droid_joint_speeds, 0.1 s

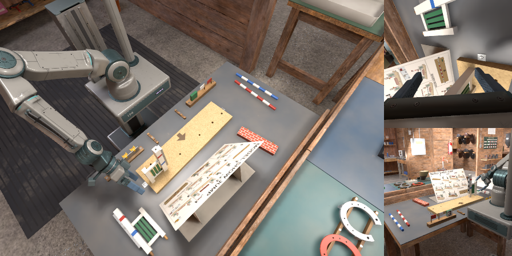R joints 95 53 61 124 -26 6 63, 497 -263 884, 66 19 -73, -75 12 -65, 110. Torso joints 501. Base. Camera 813 -242 1686, -36 34 -87, 73 69 -3

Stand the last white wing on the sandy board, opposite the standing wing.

[0.13, 0.25, 0.02, -0.14, 0.26, 0.07, 0.18, 0.00, 0.000, 0.000, 0.000, 0.00]
